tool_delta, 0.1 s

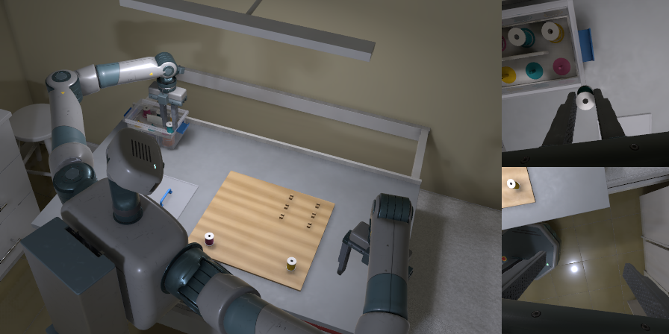R 321 1069 728, 0 100 0, 77 0 -64, 128. L -244 1287 1561, 0 100 -1, 94 0 -35, 29. Base. Camera 1431, 3 69 72, 100 -4 0

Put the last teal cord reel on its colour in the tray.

R500500500500500500500 L530432499501501499471 B500500500
